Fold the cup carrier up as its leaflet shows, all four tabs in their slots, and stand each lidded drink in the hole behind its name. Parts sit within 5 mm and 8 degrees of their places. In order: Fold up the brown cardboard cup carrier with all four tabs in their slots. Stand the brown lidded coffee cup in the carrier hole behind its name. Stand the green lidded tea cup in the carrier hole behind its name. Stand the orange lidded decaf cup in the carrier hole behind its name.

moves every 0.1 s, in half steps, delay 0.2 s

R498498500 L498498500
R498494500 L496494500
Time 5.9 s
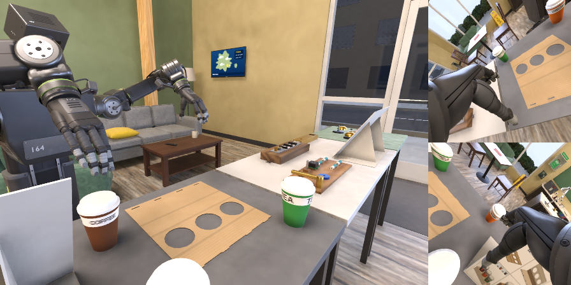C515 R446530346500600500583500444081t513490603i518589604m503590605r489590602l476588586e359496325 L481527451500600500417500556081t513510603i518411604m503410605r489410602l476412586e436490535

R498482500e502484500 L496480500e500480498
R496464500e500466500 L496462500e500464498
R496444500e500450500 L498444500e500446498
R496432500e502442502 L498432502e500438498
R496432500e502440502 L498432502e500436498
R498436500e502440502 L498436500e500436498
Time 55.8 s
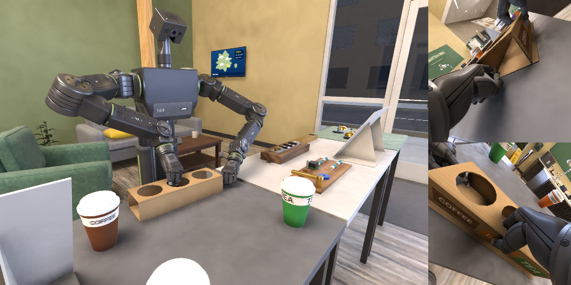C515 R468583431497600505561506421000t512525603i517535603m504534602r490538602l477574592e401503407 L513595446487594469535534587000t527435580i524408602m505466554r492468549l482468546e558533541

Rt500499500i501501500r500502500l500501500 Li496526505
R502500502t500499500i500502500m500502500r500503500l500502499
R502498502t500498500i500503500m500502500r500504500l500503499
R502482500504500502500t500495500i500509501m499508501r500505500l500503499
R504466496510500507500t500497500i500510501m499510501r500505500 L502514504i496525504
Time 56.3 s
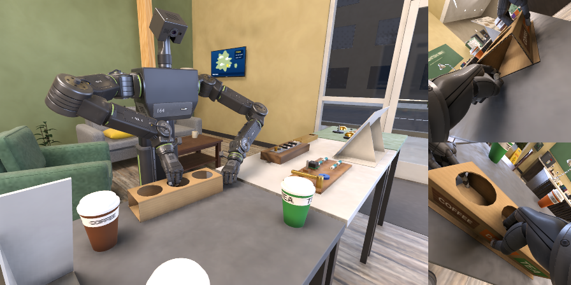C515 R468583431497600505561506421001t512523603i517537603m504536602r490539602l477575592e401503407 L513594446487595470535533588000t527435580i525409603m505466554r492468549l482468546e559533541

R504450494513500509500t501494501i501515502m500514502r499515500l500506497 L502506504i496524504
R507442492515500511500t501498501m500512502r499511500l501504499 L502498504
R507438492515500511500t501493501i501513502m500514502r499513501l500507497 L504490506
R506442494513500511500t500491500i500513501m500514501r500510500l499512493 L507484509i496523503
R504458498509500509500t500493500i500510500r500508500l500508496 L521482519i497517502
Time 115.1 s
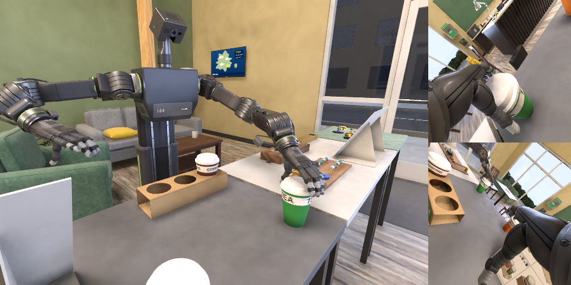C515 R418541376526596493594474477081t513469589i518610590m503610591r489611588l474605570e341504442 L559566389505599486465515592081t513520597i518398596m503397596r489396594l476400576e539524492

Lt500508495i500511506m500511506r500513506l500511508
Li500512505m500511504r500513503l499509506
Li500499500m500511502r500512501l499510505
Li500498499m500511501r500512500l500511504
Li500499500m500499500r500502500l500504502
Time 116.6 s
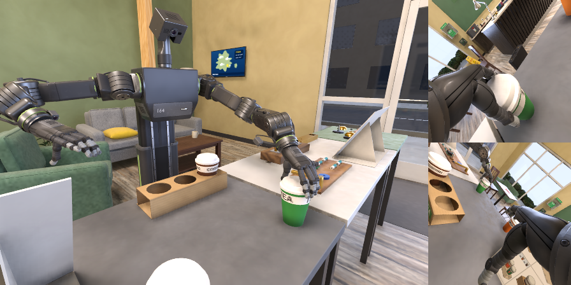C515 R418541376526596493594474477081t513469589i518610590m503610591r489611588l474605570e341504442 L559565389505599486465515593081t516513602i518413605m503416606r489418603l477419589e539523492

Lt499495501i500506502m500505500r500501500
Lt500501499i500501500m500501500r500500501
Lt500503499i500501500m500500501r500499500l500499499
Lt500503499i500501500m500499500r500499500l500498499
Lt500502500i500499500m500498500r500498500l500497498
Lt500503499i500494497m500494498r500493499l500494497
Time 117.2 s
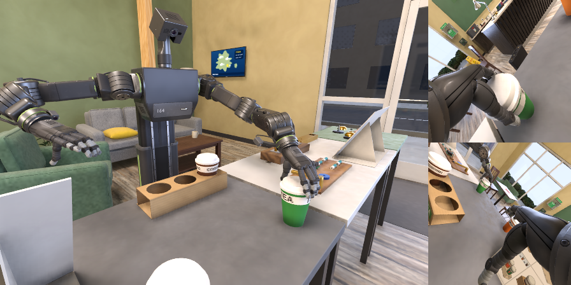C515 R418541376526596493594474477081t513469589i518610590m503610591r489611588l474605570e341504442 L559565389505599486465515592081t516515601i518410604m503414606r489417603l477419590e539523492

Lt498506496i500494496m500489495r500487496l500489493
Lt501509493i500485489m501487493r501486494l499486490
Lt497507493i500485487m501490494
Lt498505495i500492493r500493495
Lt496500500i500500499m500497498
Lt499498501i500503503m500499499r500497498
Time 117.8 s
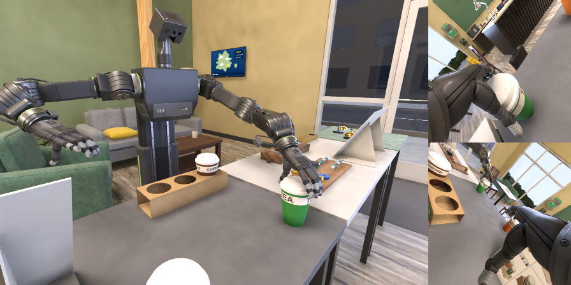C515 R418541376526596493594474477081t513469589i518610590m503610591r489611588l474605570e341504442 L559566389505599486465515592081t515526594i518397596m503400599r489401597l477408582e539524492

Lt500497502i500503503
Lt501497502
hold
Ll500497497
L497498508
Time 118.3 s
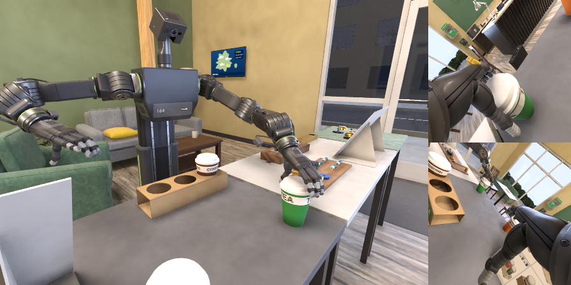C515 R418541376526596493594474477081t513469589i518610590m503610591r489611588l474605570e341504442 L559566389505599486465515592081t513524596i518398596m503398597r489397594l477406581e539524492

L495498512498500498500
hold
hold
hold
L500498504
Lt500498502i500503502m500503502r500503502l499504503
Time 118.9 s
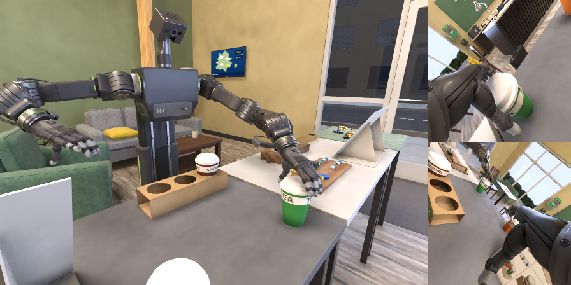C515 R418541376526596493594474477081t513469589i518610590m503610591r489611588l474605570e341504442 L559566390506599485465516592081t513523596i518398596m503398597r489397594l477405581e541525493

Lt500492505i500509506m500508506r500509506l499513508
Lt500488507i500512508m500512508r500512507l499514509
Lt500489506i500513507m500512506r500513506l500510505
Lt500492503i500514504m500514502r500513503l500509503
Lt500496501i500503501m500501500r500506501l500505501
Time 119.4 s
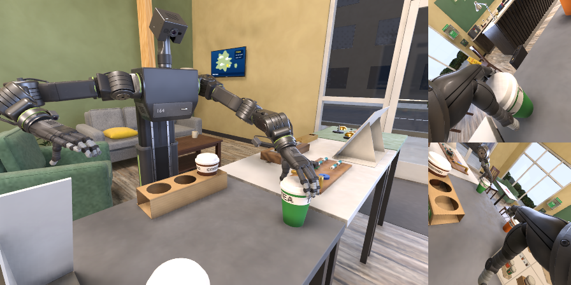C515 R418541376526596493594474477081t513469589i518610590m503610591r489611588l474605570e341504442 L559566390506599485465516592081t513515601i518406602m504407604r489407600l477419589e541525493

Lt500481505i500507502m500503500r500501500l500493497
Lt500464506i499512503m500505501r500502500
Lt501456504i499520504m500511501r500505501
Li499522505m500513502r501507502
Lt499466501i499524505m501515501r501509502
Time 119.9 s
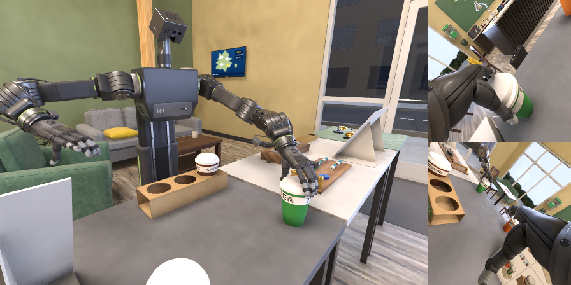C515 R418541377526596493594474477081t513469589i518610590m503610591r489611588l474605570e341504442 L559565390506599485465516592081t513509604i518408603m503408604r489412601l477416588e541525494

Lm501516502
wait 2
L500496504
L500490502
L500484502t497468501r502509502e504484496
L500480502e504484498
hold
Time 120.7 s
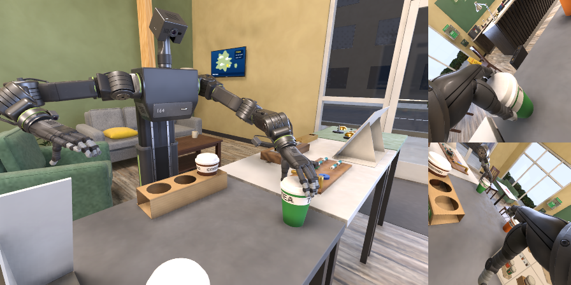C515 R418541376526596493594474477081t513469589i518610590m503610591r489611588l474605570e341504442 L559565390506599485465516592081t514506604i518408603m503409605r489412602l477415588e541525494

hold
hold
L500492504
hold
hold
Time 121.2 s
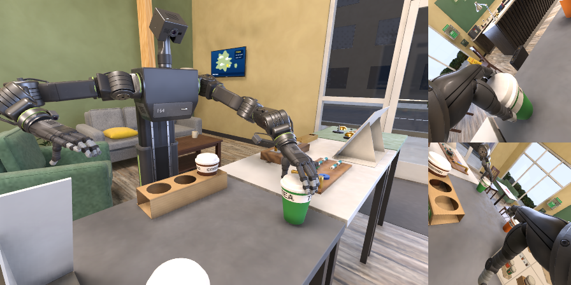C515 R418541376526596493594474477081t513469589i518610590m503610591r489611588l474605570e341504442 L559563390506599485465516592081t512506604i518409603m503409605r489412602l477415588e542523494

R500498504 L472494506498506500500
L443494506498512500500
L413494508498518502500
L399494507498520502500
L391494507498522502500
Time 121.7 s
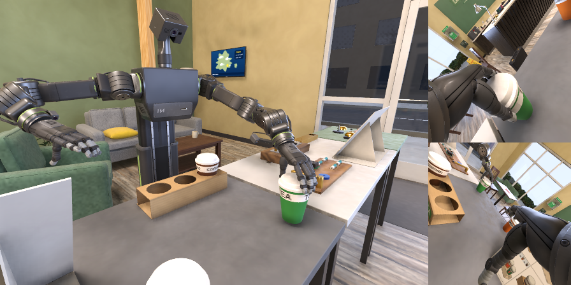C515 R418542376526596493594474477081t513469589i518610590m503610591r489611588l474605570e341504442 L556563390506599484467517593081t512506604i518409603m503409605r489412602l477415588e542524494

L389494508500524500500
L387496508500524502500
L387496508500524502500
L387494508498524502500
L387494506498524500500e481506487
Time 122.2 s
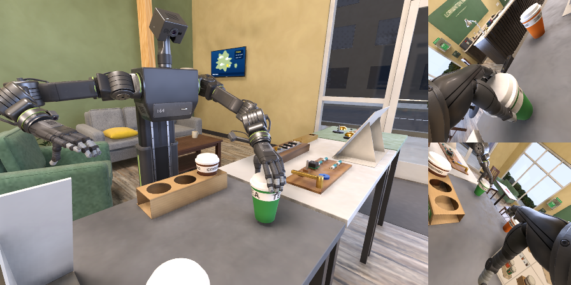C515 R418542376526596493594474477081t513469589i518610590m503610591r489611588l474605570e341504442 L535562391503599483481517597081t512506604i518409603m503409605r489412602l477415588e541527495

L387494508498524500500
L387494508498524500500
L389494508498524502500
L387494506498524502500
L389494506500524502500
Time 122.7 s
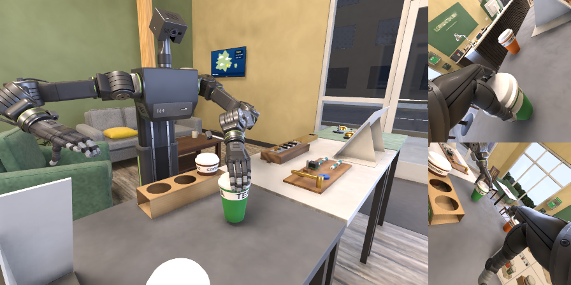C515 R418542376526596493594474477081t513469589i518610590m503610591r489611588l474605570e341504442 L513562391500598482497518598081t512506604i518409603m503409605r489412602l477415588e537530493

L389492506500524502500t499468502i498523505m502515501
L393494507498524502500
L403494507498522500500
L431494507
hold
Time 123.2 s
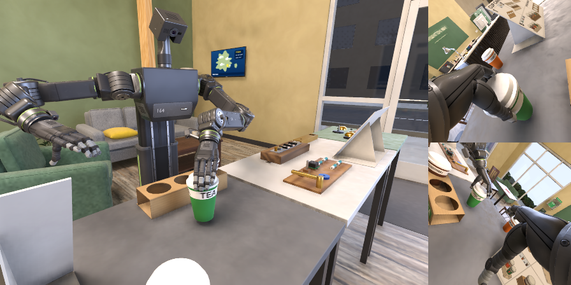C515 R418542376525596493594474477081t513469589i518610590m503610591r489611588l474605570e341504442 L491562392496598482512519597081t512508604i518409603m503410605r489413602l477415588e531531489

hold
hold
hold
hold
L494472506500500502500
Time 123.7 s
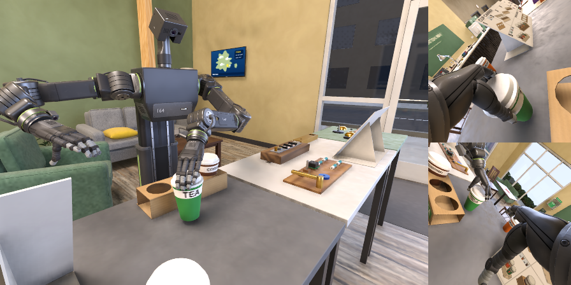C515 R418542376525596493594474477081t513469589i518610590m503610591r489611588l474605570e341504442 L483561392496598481518519596081t512508604i518410604m503410606r489413603l477415588e528532487

L489446507t500467502i497521504m501513501r502507501e505476490
L485418511498500504500e507464484
L481408515e507460484
L466418526e503470486
L451436539500500502500e497480488
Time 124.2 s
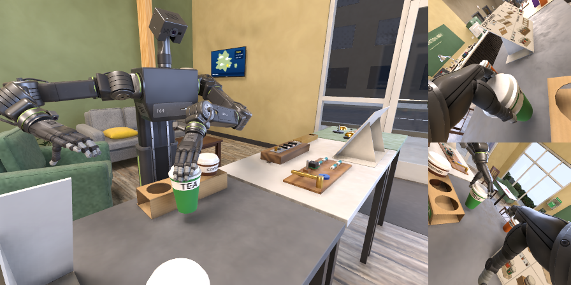C515 R418542376526596493594474477081t513469589i518610590m503610591r489611588l474605570e341504442 L481554393494598481518520596081t512508604i517410604m503410606r489413603l477415588e528529486

L438462552
L430480559e494494494
L428494563e499484492
L428500563e503468488
L430502561e503454484
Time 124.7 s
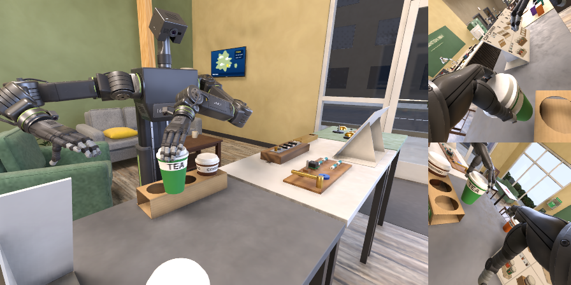C515 R418542376526596493594474477081t513469589i518610590m503610591r489611588l474605570e341504442 L470544400493598481518520596081t512508604i517410604m503410606r489413603l477415588e528526484

L436502558e499458484
L455500543e497472488
hold
hold
hold
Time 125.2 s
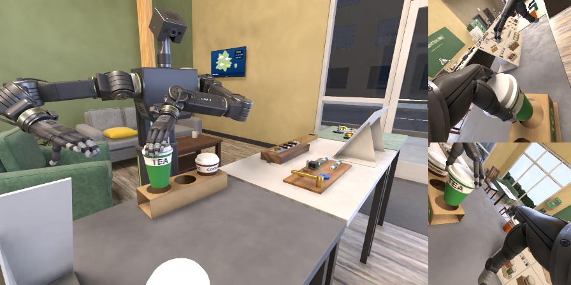C515 R418542376526596493594474477081t513469589i518610590m503610591r489611588l474605570e341504442 L458545410493598480518521596081t512508604i517410604m503410606r489413603l477415588e529519482

hold
Lt501468502r502508502
L500500504
L500520504
L500542504
L502564504
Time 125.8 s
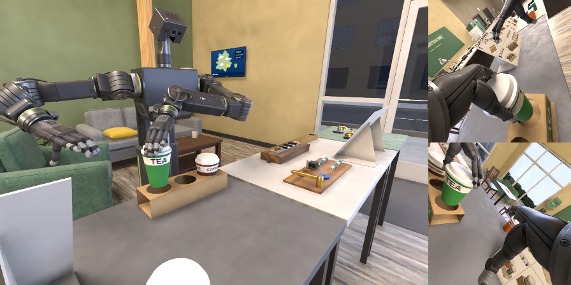C515 R418542376526596493594474477081t513469589i518610590m503610591r489611588l474605570e341504442 L457545411493598481518520596081t513508604i517410604m503410606r489413603l477415588e529519482

L502574504
L502574504
L500566504t498469502r502507501
L500554504e493524508
L500540504
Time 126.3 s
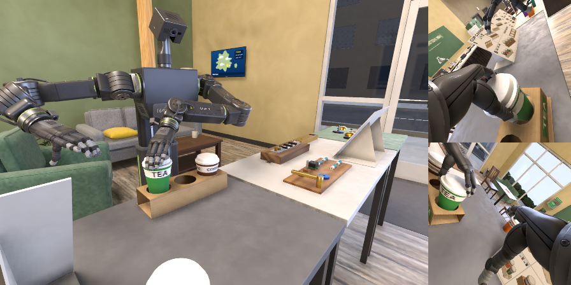C515 R418542376526596493594474477081t513469589i518610590m503610591r489611588l474605570e341504442 L457557411493598481518520596081t514508604i517410604m503410606r489413603l477415588e528526484

hold
L502508504
hold
hold
hold
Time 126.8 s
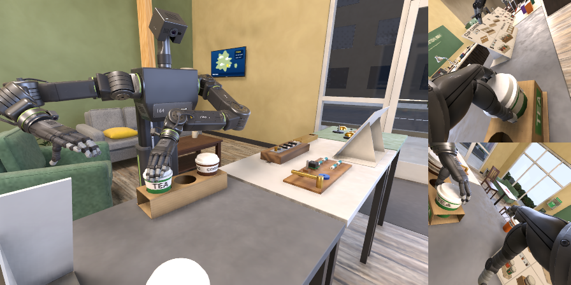C515 R418541376526596493594474477081t513469589i518610590m503610591r489611588l474605570e341504442 L457565411493598481518520596081t513508604i517410604m503410606r489413603l477415588e527529485

L500502502t499485503i499511503m501507501r501504501
Lt501500500i500501500m500501500r500501500
Lt500501500i500499499m500499499r500499500l500499500
Li500499499m500498499r500498499l500498499
Lt500499500i500498499m500498499r500498499l500498499
Lt500499500i500498499m500498499r500497499l500497498
Lt500507496i500492495m500492495r501495497l500494496
Lt500514492i500489493m500490493r501490494l500490492
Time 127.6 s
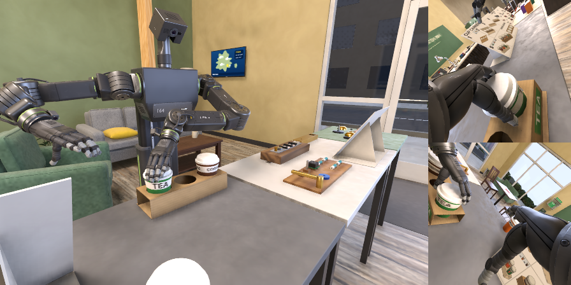C515 R418542376526596493594474477081t513469589i518610590m503610591r489611588l474605570e341504442 L457565411493598481518520596081t513511603i518407602m503407604r489410602l477414587e527529485

Lt499511493i500493495m500493494r501492495
L502498504t498505497i500499499m500498498r500493496
Lt500499500l499495496
L502494504t501499501
L500480504
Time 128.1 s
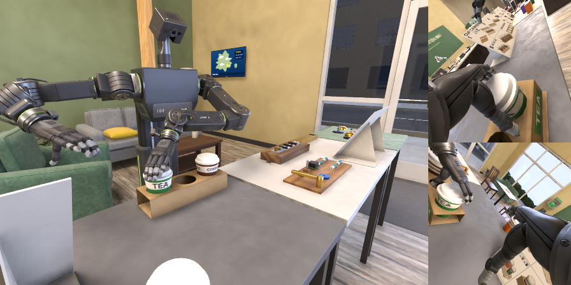C515 R418542376526596493594474477081t513469589i518610590m503610591r489611588l474605570e341504442 L457565411493598481518520596081t512523596i518398596m503398598r490400596l478406581e527529485

L500454504
L500428504
L502406504
L513398513e521440487
L532400526e542418497
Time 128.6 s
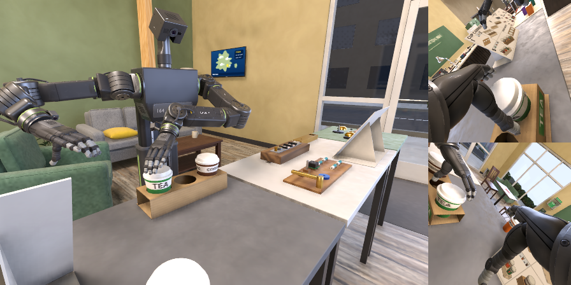C515 R418542376526596493594474477081t513469589i518610590m503610591r489611588l474605570e341504442 L457558411493598481518520596081t513522597i518399597m503399598r490399595l477402578e528527485

L561418546500500498500e573406519
L590444566502498498500e593418546
L611468582e603442573
L622484589504496498500e604464593
L626490591504496498500e601478609
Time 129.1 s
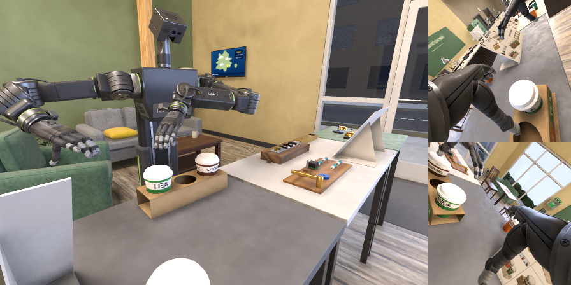C515 R418542376526596493594474477081t513469589i518610590m503610591r489611588l474605570e341504442 L467542418494598480518520596081t513522597i518399597m503399598r490399595l477402578e537513486

L626494591504496498500e592486621
L626494591504496498500e583484630
L626494593504496498500e575486641
L628494593504496498500e564492653
L628492593504496498500
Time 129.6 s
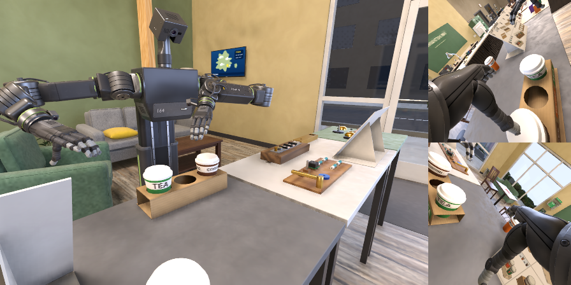C515 R418541376526596493594473477081t513469589i518610590m503610591r489611588l474605570e341504442 L491540435495598482515519597081t513522597i518399597m503399598r490399595l477402578e557508507

L628492593504496498500
L626494593504496496500
L626494593504496496500
L626494591504496498500
L622492587504496498500
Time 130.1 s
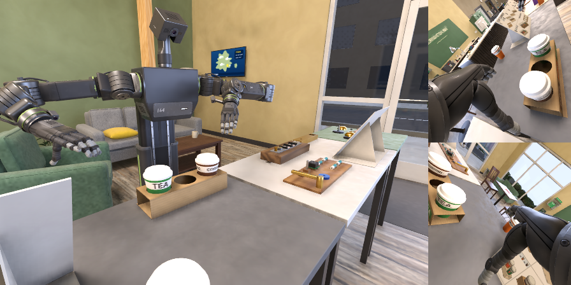C515 R418541376526596493594474477081t513469589i518610590m503610591r489611588l474605570e341504442 L515539453497599484513517598081t513522597i518399597m503399598r490399595l477402578e567506538

L613494582
L588494564502496498500
L553496540
L525498520
hold
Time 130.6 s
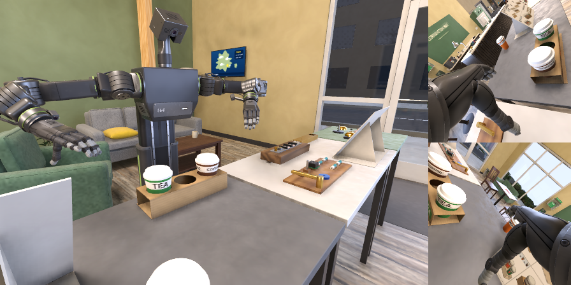C515 R418541377526596493594474477081t513469589i518610590m503610591r489611588l474605570e341504442 L536538468498599485511515598081t513522597i518399597m503399598r490399595l477402578e564501567

hold
hold
hold
B500497503
B501487513
B502472527
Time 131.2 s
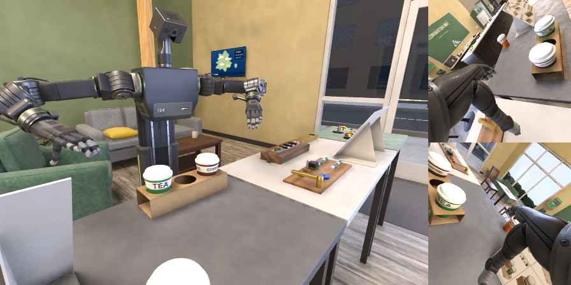C515 R418541376525596493594474477081t513469589i518610590m503610591r489611588l474605570e341504442 L538538470499599486510514598081t513522597i518399597m503399598r490399595l477402578e563500571

B504459540
B505449549
B506444555
B506444555
B505449551
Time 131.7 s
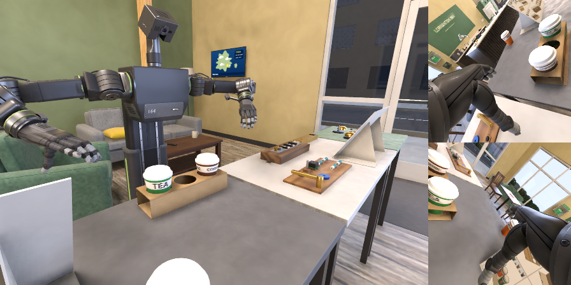C515 R423541363526596496596474489081t513469589i518610590m503610591r489611588l474605570e339504422 L531538470500599486498514599081t513522597i518399597m503399598r490399595l477402578e547500573

B504457542
B503469531
B501484516
hold
hold
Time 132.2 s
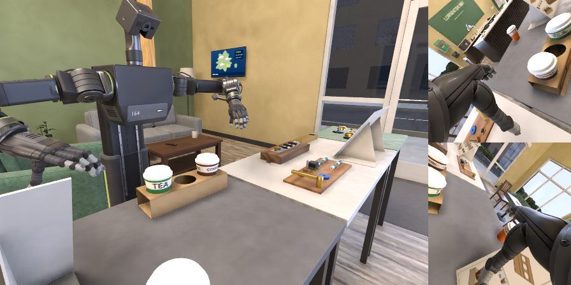C515 R432542347526596501596473503081t513469589i518610590m503610591r489611588l474605570e340504390 L523538469503599486483514598081t513522597i518399597m503399598r490399595l477402578e520500574

hold
hold
hold
hold
hold
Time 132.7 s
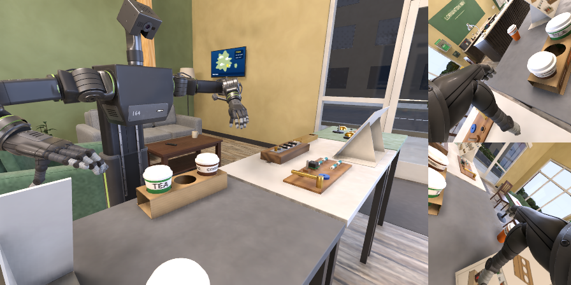C515 R433541347526596500596474504081t513469589i518610590m503610591r489611588l474605570e341504389 L523538470502599486483514597081t513522597i518399597m503399598r490399595l477402578e519500574

hold
hold
hold
hold
R520502503500514502500
R542502505502526502500
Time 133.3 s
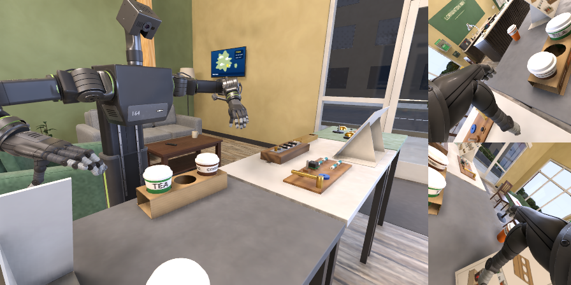C515 R433541347526596500596474504081t513469589i518610590m503610591r489611588l474605570e341504389 L523538470503599486483514598081t513522597i518399597m503399598r490399595l477402578e519500574

R562504506502538504500
R572504507502544504500
R576504507502546502500
R578504505502546502500
R580506497502546500500
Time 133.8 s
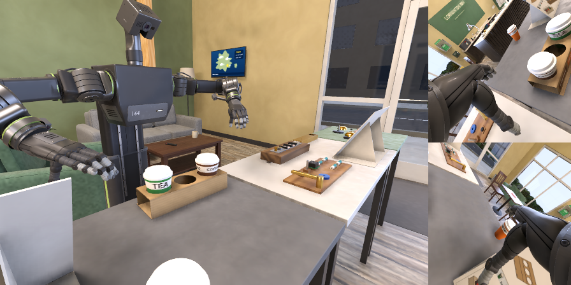C515 R440543347523597497596476487081t513469589i518610590m503610591r489611588l474605570e343501386 L523538470503599486483514598081t513522597i518399597m503399598r490399595l477402578e519500574

R581508488500546502500
R584510474500548502500
R587512462500548502500
R588516444500548502500e613466454
R589518430500548502500e625466458
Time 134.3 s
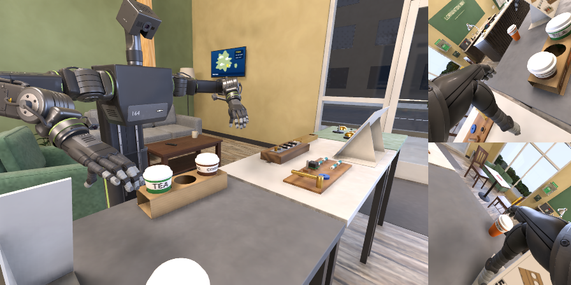C515 R455544346519598492588479457081t513469589i518610590m503610591r489611588l474605570e355496379 L523538470503599486483514598081t513522597i518399597m503399598r490399595l477402578e519500574

R590520416500548502500
R591522406500548504500
R591524400500548504500
R591524400500548504500
R582522409500544502500
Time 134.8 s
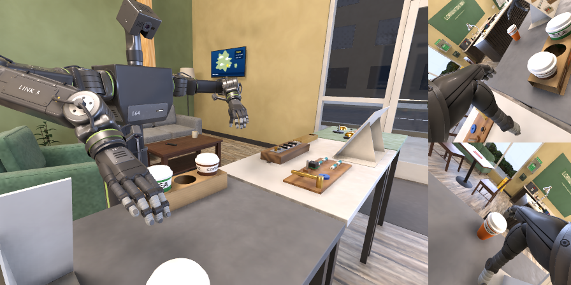C515 R473549332514598489571482431081t513469589i518610590m503610591r489611588l474605570e379490371 L523538470503599486483514598081t513522597i518399597m503399598r490399595l477402578e519500574

R569518425498538502500
R546510449e595516513
R524504474498514500500e557506510
hold
hold
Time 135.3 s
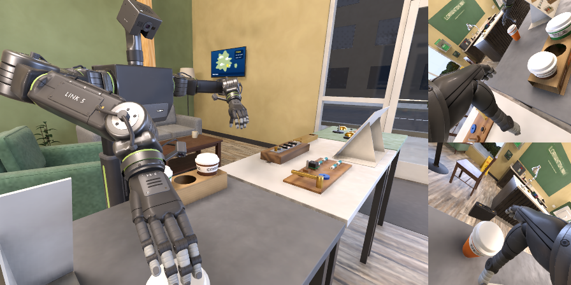C515 R488553315508599487550485415081t513469589i518610590m503610591r489611588l474605570e406493371 L523538470503599486483514598081t513522597i518399597m503399598r490399595l477402578e519500574

hold
hold
hold
hold
hold
R496498502
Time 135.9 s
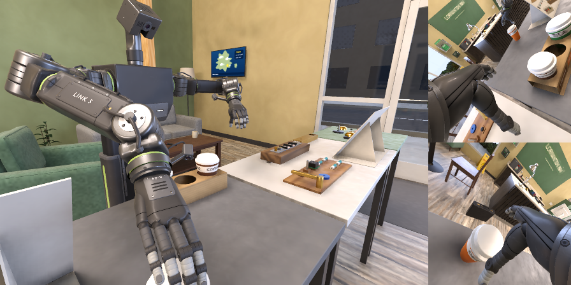C515 R490553314508599486548484414081t513469589i518610590m503610591r489611588l474605570e409493372 L523538470503599486483514598081t513522597i518399597m503399598r490399595l477402578e519500574

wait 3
R498516500t500502502i500498502m500498502r500498502l501498502
R498532500t500504503i500497502m500499501r500495504l501497504
R498548500t500502502m500498502r500498502l501498502
R498552500t500502501i500498501m500500501r500495503l501497504
R498552500t500508505i500494503m500497501
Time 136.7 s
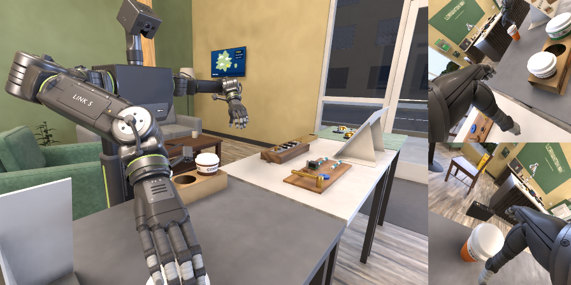C515 R489555313508599486548484414081t513470591i518608591m503609592r489609590l475604572e409494372 L523538470503599486483514597081t513522597i518399597m503399598r490399595l477402578e519500574

R498546500t500502502i500497503m500496503r500497502
R498532500t500502502i500500501m500499501
Rt500509505i500496502m500496502
Rt500499500i500499500m500500501
Rt500505503i500495503m500497502r500498501l500499501
